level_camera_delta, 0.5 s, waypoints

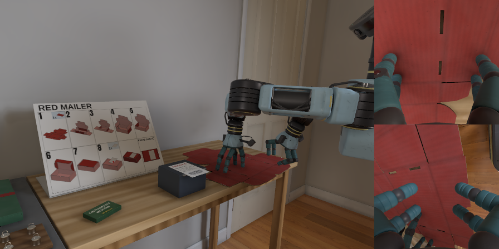R 385 321 1017, -30 92 27, 47 39 -79, 48, tips 19 -32 116, 19 32 116, -19 32 116, -19 -32 116. L 190 341 982, -6 100 -5, -67 -8 -73, 112, tips 18 65 131, 19 -67 131, -19 -67 131, -19 66 131. Base. Camera 361, 1 18 98, 100 -4 0

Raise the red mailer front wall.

R502548468512472493482t500510495i500487494m500487494r500513494 L500513499499500501500t500500500i500502500m500502500r500500500 B500500500
